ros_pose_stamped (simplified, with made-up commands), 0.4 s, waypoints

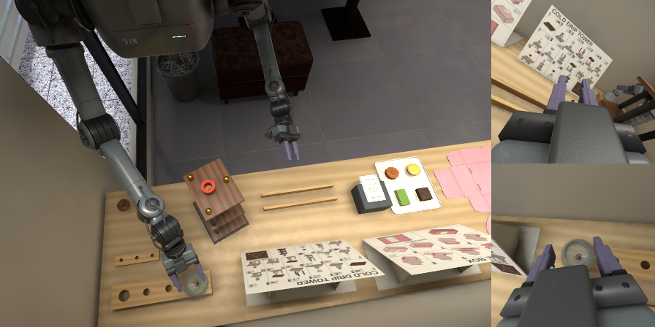R 697 -20 183, 69 19 -70, 26 -96 0, 68. L 341 383 251, 99 2 -13, 7 -89 45, 26. Base. Camera 763 146 1164, -42 7 -90, 15 99 0
right_pose: {position: {x: 0.6971, y: -0.0202, z: 0.1831}, orientation: {x: -0.915, y: -0.122, z: -0.382, w: 0.052}}
right_gripper: {position: 0.0679}
left_pose: {position: {x: 0.3409, y: 0.3826, z: 0.2506}, orientation: {x: 0.730, y: 0.180, z: 0.643, w: 0.147}}
left_gripper: {position: 0.0260}
base: {forward: 0.0000, left: 0.0000, turn_left: 0.000}

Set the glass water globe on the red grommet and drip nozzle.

right_pose: {position: {x: 0.6977, y: -0.0207, z: 0.1456}, orientation: {x: -0.915, y: -0.122, z: -0.381, w: 0.051}}
left_pose: {position: {x: 0.3411, y: 0.3825, z: 0.2506}, orientation: {x: 0.730, y: 0.179, z: 0.643, w: 0.147}}
base: {forward: -0.0001, left: 0.0002, turn_left: 0.000}
